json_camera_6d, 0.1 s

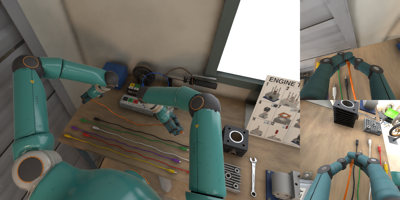R 135 132 914, 66 66 37, -16 60 -78, 0, tips 0 -5 143, 12 2 144, -12 15 148. L -323 -12 1004, -65 32 69, 50 -50 71, 0, tips 0 5 142, 12 -1 144, -12 -15 147. Base. Camera 1685, -2 -61 -79
{"right": {"position": [0.135, 0.132, 0.914], "rotation": [0.734, -0.457, -0.503, -0.162, 0.601, -0.783], "gripper": 0.000, "thumb": [0.000, -0.005, 0.143], "index": [0.012, 0.002, 0.144], "middle": [-0.012, 0.015, 0.148]}, "left": {"position": [-0.323, -0.012, 1.004], "rotation": [-0.568, -0.806, -0.164, 0.501, -0.498, 0.708], "gripper": 0.000, "thumb": [0.000, 0.005, 0.142], "index": [0.012, -0.001, 0.144], "middle": [-0.012, -0.015, 0.147]}, "base": [0.000, 0.000, 0.000]}

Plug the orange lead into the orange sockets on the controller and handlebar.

{"right": {"position": [0.134, 0.113, 0.897], "rotation": [0.798, -0.314, -0.515, -0.211, 0.654, -0.727], "gripper": 0.000, "thumb": [0.000, 0.002, 0.140], "index": [0.012, -0.002, 0.142], "middle": [-0.012, 0.000, 0.142]}, "left": {"position": [-0.308, -0.040, 0.985], "rotation": [-0.677, -0.725, -0.128, 0.479, -0.566, 0.672], "gripper": 0.000, "thumb": [0.000, -0.002, 0.139], "index": [0.012, 0.002, 0.142], "middle": [-0.012, -0.002, 0.142]}, "base": [0.000, 0.000, 0.000]}
